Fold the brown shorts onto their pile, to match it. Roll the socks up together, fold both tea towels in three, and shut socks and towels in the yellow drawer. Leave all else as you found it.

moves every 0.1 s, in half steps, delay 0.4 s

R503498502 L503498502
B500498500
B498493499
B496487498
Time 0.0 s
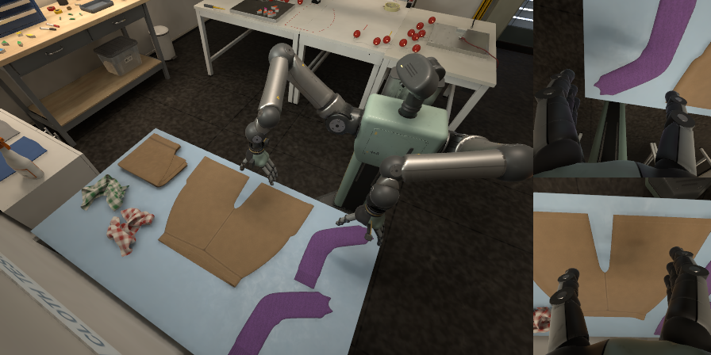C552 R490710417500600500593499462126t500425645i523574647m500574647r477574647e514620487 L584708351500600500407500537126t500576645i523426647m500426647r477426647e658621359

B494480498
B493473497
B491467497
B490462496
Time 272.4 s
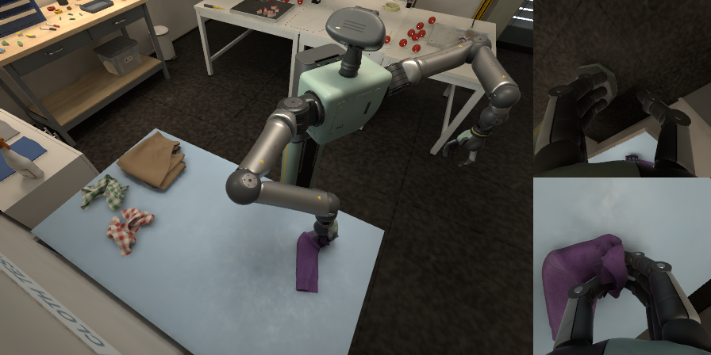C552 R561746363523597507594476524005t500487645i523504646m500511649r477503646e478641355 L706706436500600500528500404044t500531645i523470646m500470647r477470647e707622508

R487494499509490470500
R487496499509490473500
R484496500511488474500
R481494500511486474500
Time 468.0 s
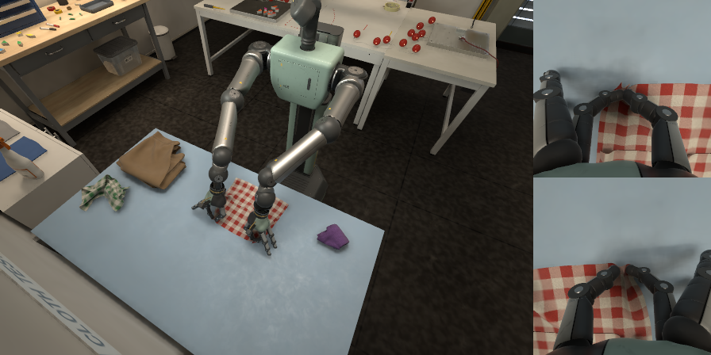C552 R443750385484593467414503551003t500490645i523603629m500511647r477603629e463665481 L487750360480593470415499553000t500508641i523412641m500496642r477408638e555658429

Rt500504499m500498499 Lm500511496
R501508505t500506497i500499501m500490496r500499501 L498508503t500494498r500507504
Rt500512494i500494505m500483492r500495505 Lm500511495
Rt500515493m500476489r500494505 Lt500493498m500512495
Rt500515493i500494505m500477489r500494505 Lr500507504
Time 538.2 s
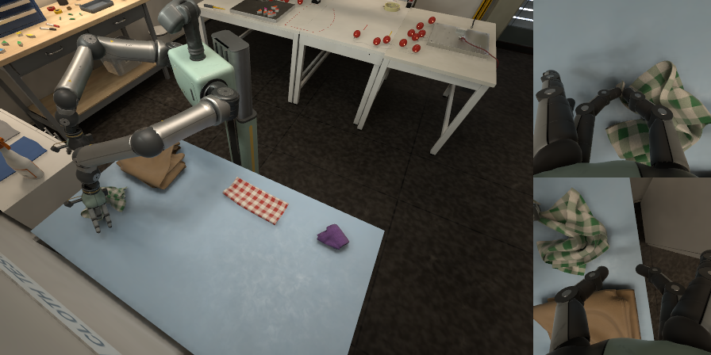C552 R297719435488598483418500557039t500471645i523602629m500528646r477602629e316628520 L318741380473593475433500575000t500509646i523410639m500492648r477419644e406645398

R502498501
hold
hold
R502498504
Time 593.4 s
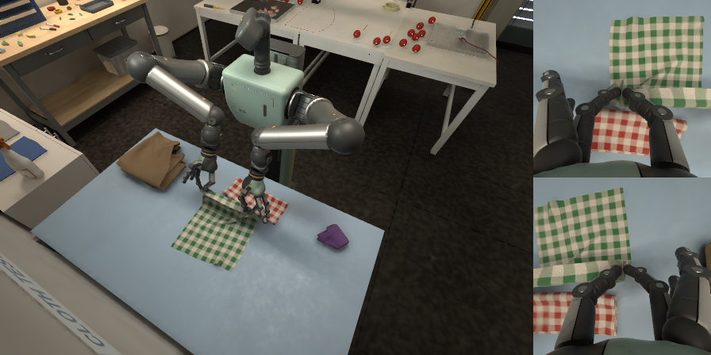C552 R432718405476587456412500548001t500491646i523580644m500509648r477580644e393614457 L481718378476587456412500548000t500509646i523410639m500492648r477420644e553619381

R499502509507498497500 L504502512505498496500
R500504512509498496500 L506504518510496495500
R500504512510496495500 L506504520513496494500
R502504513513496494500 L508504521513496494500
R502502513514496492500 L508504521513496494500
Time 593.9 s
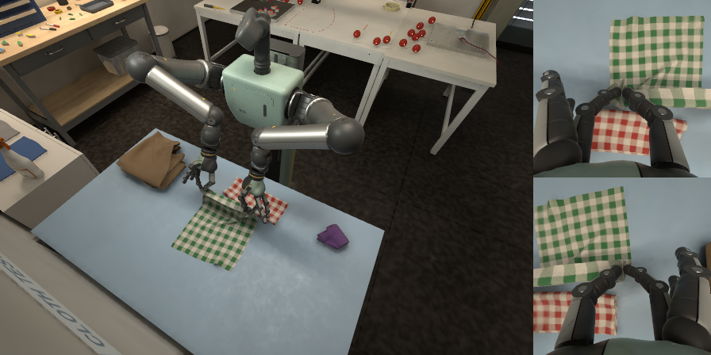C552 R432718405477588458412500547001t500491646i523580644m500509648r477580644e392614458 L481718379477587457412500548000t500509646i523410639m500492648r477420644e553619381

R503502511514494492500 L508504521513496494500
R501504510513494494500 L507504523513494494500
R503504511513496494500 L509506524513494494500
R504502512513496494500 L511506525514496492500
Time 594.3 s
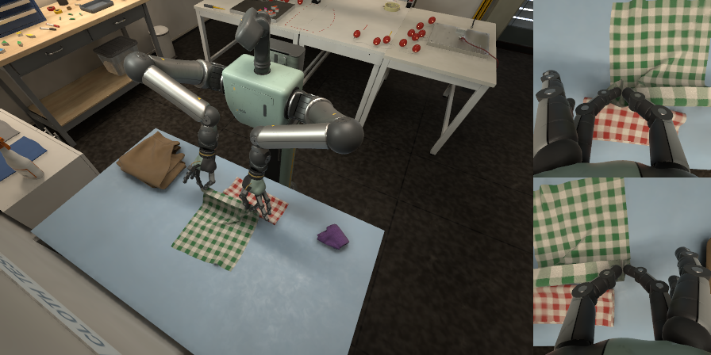C552 R433719408482592465411500545001t500491646i523580644m500509648r477580644e388616460 L483720383482592465411500545000t500509646i523410639m500492648r477420644e553619381

R505502510513496494500 L510504522514496492500
R504504509513496494500 L506504518513496494500
R499506502509496496500 L502506508509496496500
R495506492505498499500 L498508496505498499500
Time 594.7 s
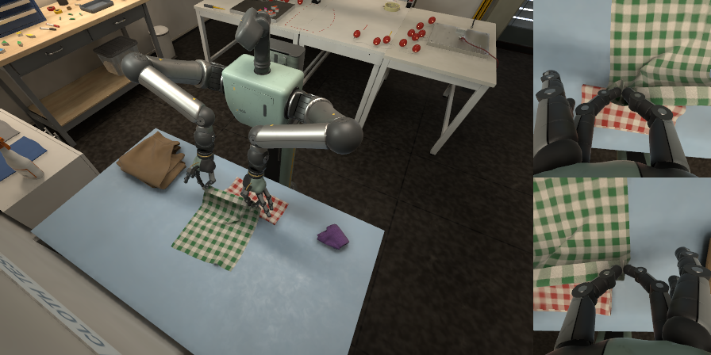C552 R433720410488596475409500541001t500491646i523580644m500509648r477580644e386617461 L485722388489596475409500541000t500509646i523410639m500492648r477420644e552619380

R491508480 L492510481
R487512471 L489512472
R485514470 L487514471e489508496
R486514473 L486514473
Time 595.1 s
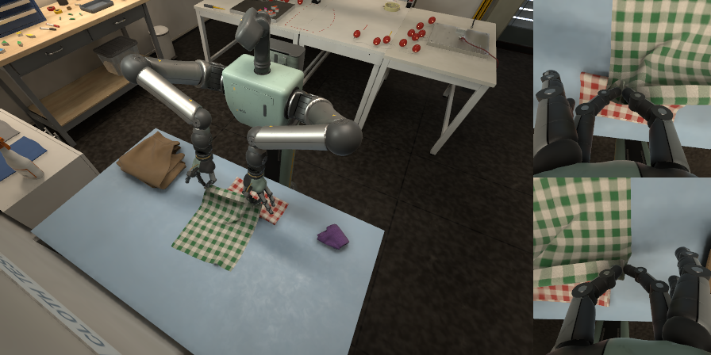C552 R434722411492598482408500539001t500491646i523580644m500509648r477580644e385619461 L486723390492598481408500539000t500509646i523410639m500492648r477420644e552620380

R488514474 L488512474
R489514475 L490514478
R491516476 L490514478
R490516478 L490514478
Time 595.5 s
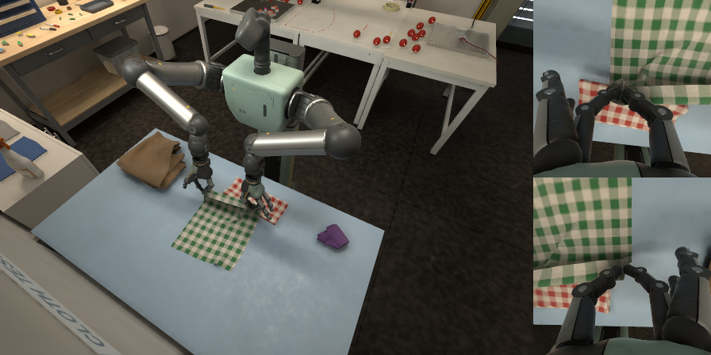C552 R431725404492598483408499539001t500491646i523580644m500509648r477580644e385621459 L483726384493598482408500539000t500509646i523410639m500492648r477420644e551622379

R488518477 L490516478
R489518479 L491518480
R491520480e507512488 L492518481
R491520480 L492518481
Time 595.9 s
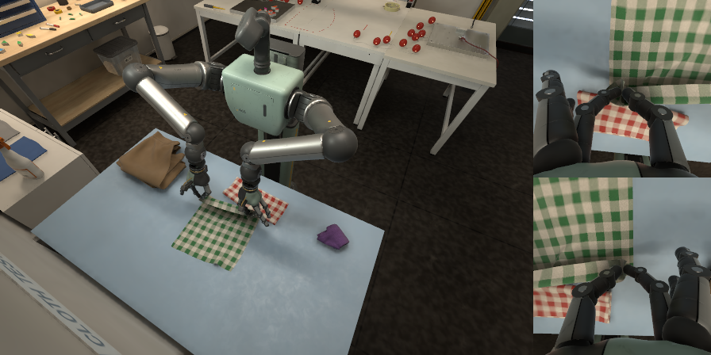C552 R429728398492598483408499539001t500491646i523580644m500509648r477580644e386625456 L481729378492598482408500539000t500509646i523410639m500492648r477420644e549625377

R491520480 L491518483497500501500
R491522483497500501500 L491520483
R491524483 L491522483
R493526484 L493522484
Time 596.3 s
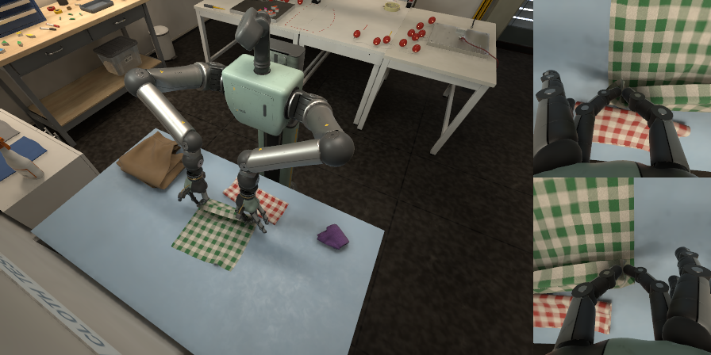C552 R426733393492598482408499539001t500491646i523580644m500509648r477580644e388627454 L479734374493598482408500539000t500509646i523410639m500492648r477420644e548628376

R493526484 L494522487
R492524486497500501500 L494522487497500501500
R495520490 L495518490
R496514495 L496512495
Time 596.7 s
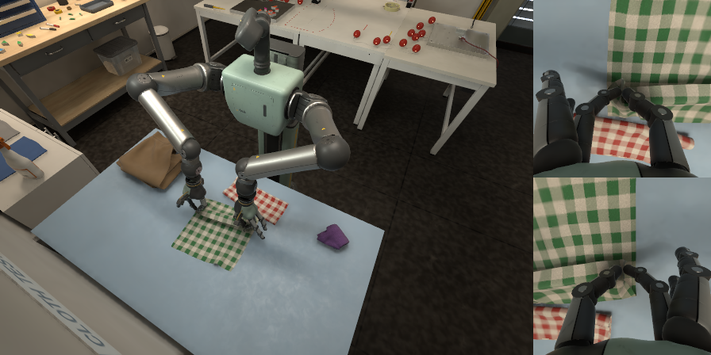C552 R424738389492598482408500539001t500491646i523580644m500509648r477580644e388632451 L477739369492598481408500539000t500509646i523410639m500492648r477420644e545632375

R498506499 L498506499
hold
hold
hold
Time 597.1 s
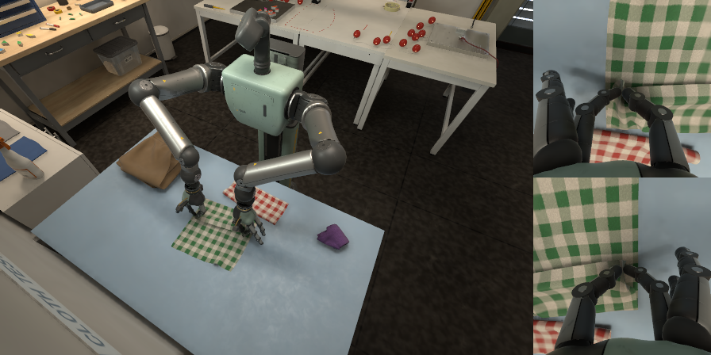C552 R423744385491598481408500539001t500491646i523580644m500509648r477580644e389635449 L476744366492598480408501539000t500509646i523410639m500492648r477420644e543635374

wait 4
R500500500 L500500500
R499504497 L499502497
R498506496501500498500 L499504497502500501500e503522495
R497506493 L499506495e506526494
R497508493503498499500 L500508493503500499500
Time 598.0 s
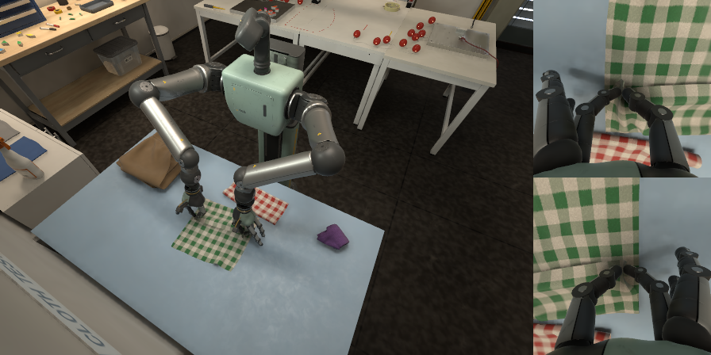C552 R423744385491598481408500539001t500491646i523580644m500509648r477580644e389635449 L476744366492598480408501539000t500509646i523410639m500492648r477420644e543635374

R499508495 L499506495
R498504496 L498504496
R498502499 L499502497500498500500
L500500500
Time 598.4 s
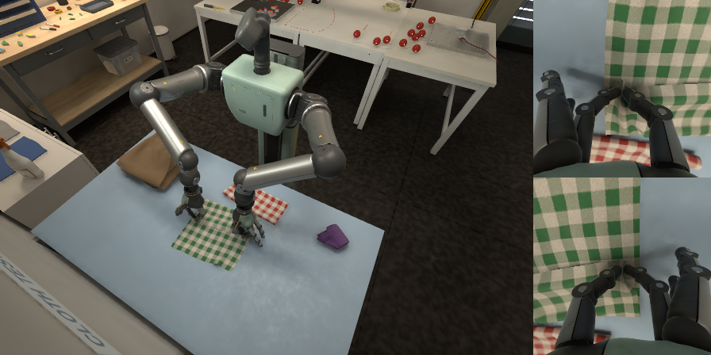C552 R422746384492598481408500539001t500491646i523580644m500509648r477580644e390637448 L476746365492598481408500539000t500509646i523410639m500492648r477420644e544638373

R499500502
hold
hold
hold
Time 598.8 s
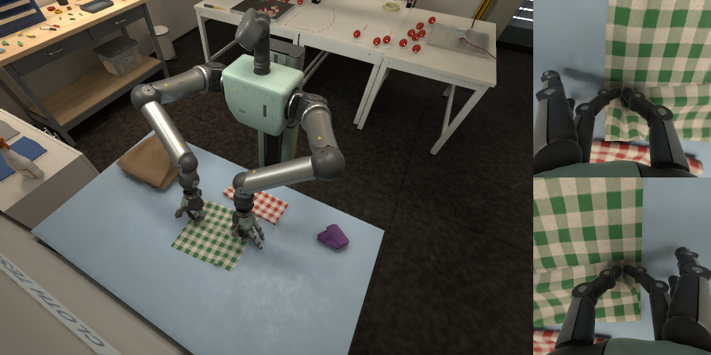C552 R422747382493598482408500538001t500491646i523580644m500509648r477580644e390638448 L475747363493598482408500538000t500509646i523410639m500492648r477420644e544639373

Rt500509496i500501500m500487494r500501499
Rt500504497i500506497m500493496r500506497 Lt500497498i500497497m500506497r500494497
R498498503t500493499i500514492m500505498r500515491 L502498501t500507499i500496497m500495498r500485491
Rt500486499i500517488m500512499r500517489 Lt500514499i500489491m500487499r500484490
Rt500484500i500516488m500514500r500513491 Lt500515500m500485500r500487491
Rt500489500r500510492 Li500490492m500489500r500491493
Ri500506495m500505500 Lt500506500i500493494m500495500r500493495
Rr500505496 Lt500502500i500494494
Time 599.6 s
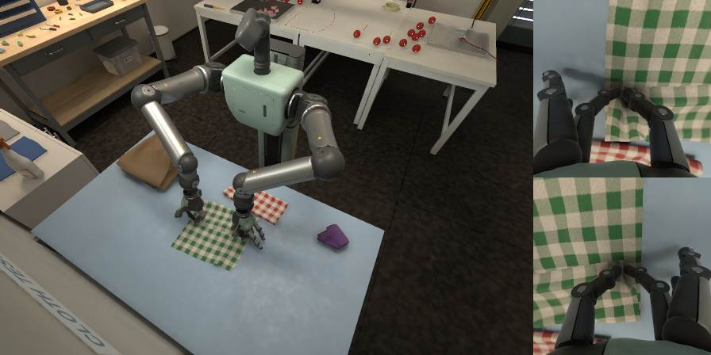C552 R422747383492598482408500538008t500487645i523592638m500512646r477592637e390638448 L476747363493598482408500538008t500514645i523408638m500488646r477408637e544639373

Li500497497
Li500496497
Li500498498
R498498503 L502498501i500497497
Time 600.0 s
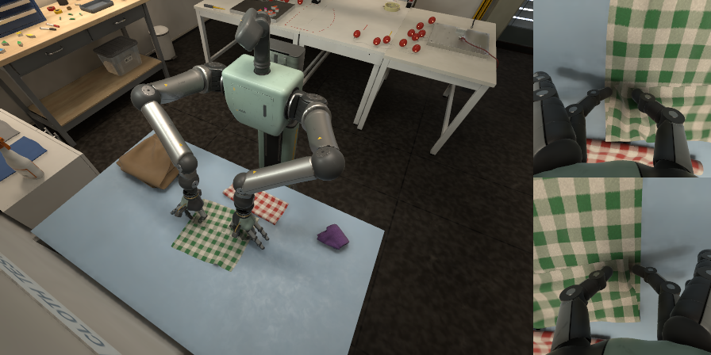C552 R422747383492598482408500538029t500476645i523602629m500523647r477602629e390638448 L476747363493598482408500538029t500524645i523400632m500478646r477397629e544639373

hold
L502498501i500499499
R499496502 L502496501
R499492502 L500492500
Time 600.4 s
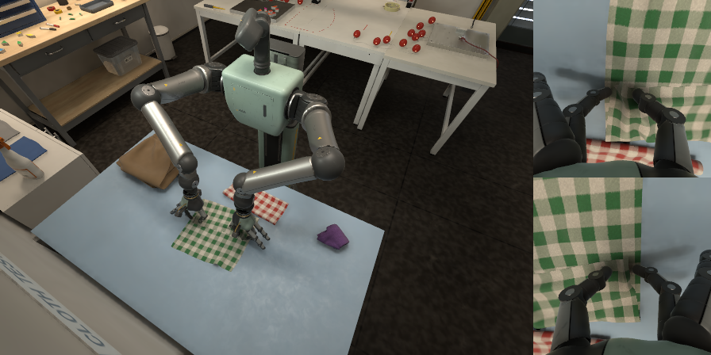C552 R422747383492598482408500538029t500476645i523602629m500523647r477603629e390638448 L476747363493598482408500538029t500524645i523398630m500478646r477397629e544639373

R497490501 L501490498
R497488498 L499488497
R496486495 L498486496
R495480490 L496480488
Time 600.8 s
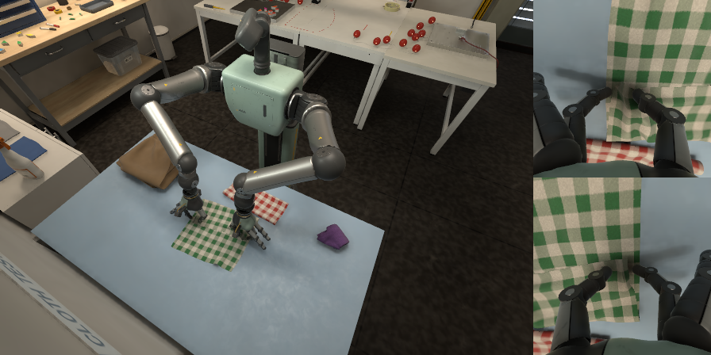C552 R421746383492598482408500538029t500476645i523602629m500523647r477603629e390637448 L476746363493598482408500538029t500524645i523398629m500478646r477397629e545639373

R492472481 L492472481497500501500
R490468478497502501500 L490468478
R490468478 L491466476496502502500
R490468478497500501500 L490468478
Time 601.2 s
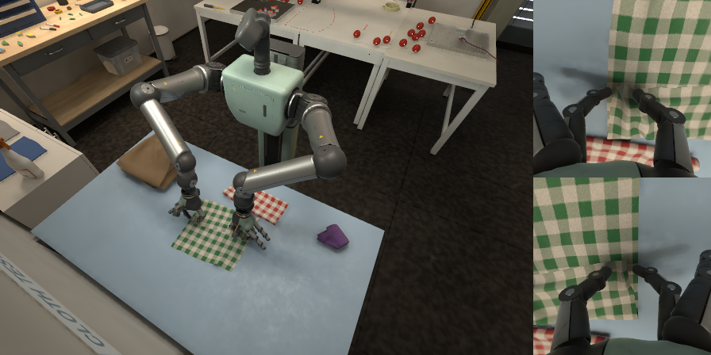C552 R420743380492598482408500538029t500476645i523602629m500523647r477603629e390636448 L475743360492598482408500538029t500524645i523398629m500478646r477397629e545637373

R492468479497500501500 L492470479497500501500
R496480488497500501500 L494480487
hold
hold
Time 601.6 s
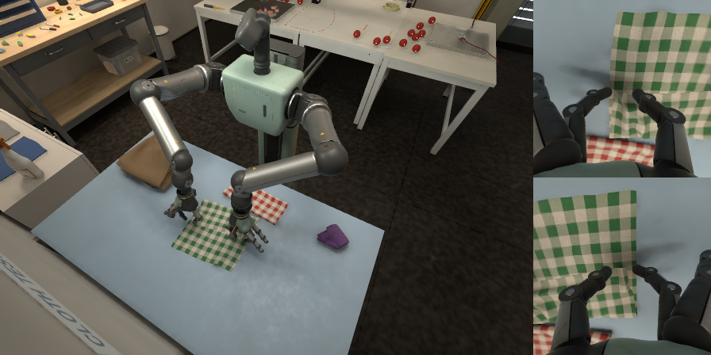C552 R418736375492598480408500539029t500476645i523602629m500523647r477603629e391633448 L473736355491598480408500539029t500524645i523398629m500478646r477397629e546634374

hold
R511508509501502505500 L501508517498498496500
R520518517504502512500 L503518534495496490500
R524522522506502513500 L504524540494496487500
R524522522504502512500 L504524540494498487500
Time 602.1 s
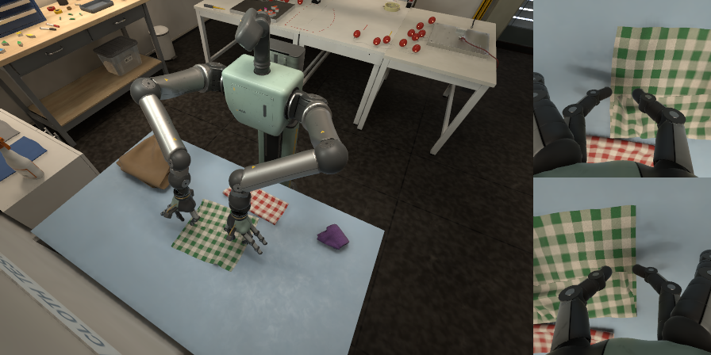C552 R418735374492598480408500539029t500476645i523602629m500523647r477603629e392632448 L473734353491597479408500539029t500524645i523398629m500478646r477397629e545633374

R525522520504504512500 L502522539494498487500
R524522519504504512500 L503522537496496488500
R512518514502502508500 L505518522497498493500
R499516509 L506516506
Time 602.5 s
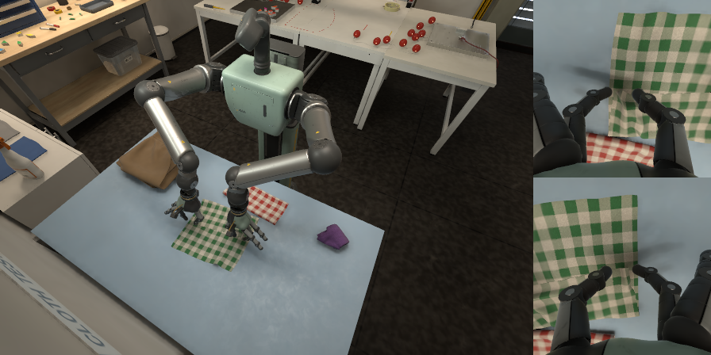C552 R422739377483597483409491540029t500476645i523602629m500523647r477603629e398633444 L474739361500597476407509537029t500524645i523398629m500478646r477397629e537634374

R493514508 L507514500
R492514505 L508514498
R492514505 L507514500
R492512505 L508512498
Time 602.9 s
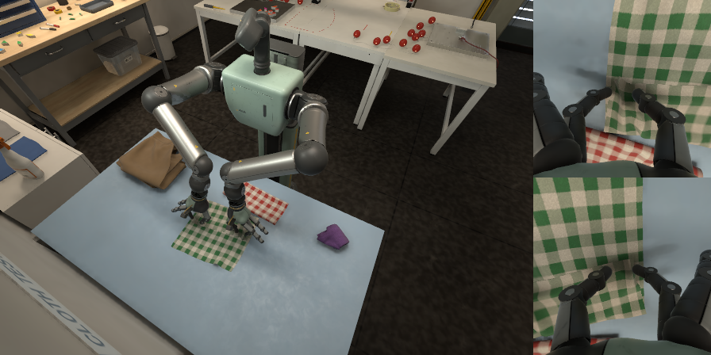C552 R425744380477596486410485542029t500476645i523602629m500523647r477603629e403635440 L475744365505596473408515535029t500524645i523398629m500478646r477397629e531636374

R486506508 L511506497
R481502512e492496505 L515502495
R478500513e489494507 L518498494
R479498511 L518498494
